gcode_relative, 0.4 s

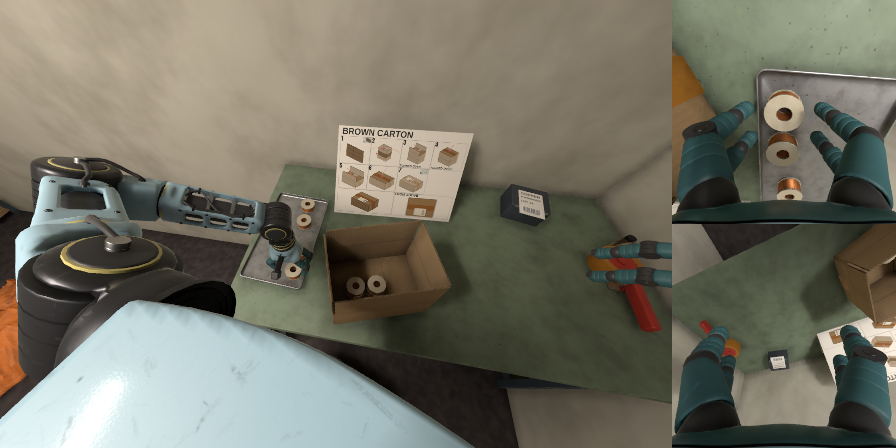R 427 -291 377, 27 7 -96, -2 100 6, 112, tips 18 -66 131, 19 67 131, -19 66 131, -19 -66 131. L 307 294 54, 0 0 -100, -35 94 0, 62, tips 19 39 131, 19 -39 131, -19 -39 131, -19 39 131. Base. Head 29 54. Camera 116 36 680, 50 29 -81, 49 -87 0

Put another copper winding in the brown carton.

T2 G91 G1 X0.5 Y-0.3 Z-19.2 A0.0 B0.0 C0.0 S51.8
T2 M100 (thumb) 0.2 -5.7 -0.2
T2 M100 (index) 0.0 4.9 -1.1
T2 M100 (middle) 0.0 5.2 0.0
T2 M100 (ring) 0.0 -5.3 0.0
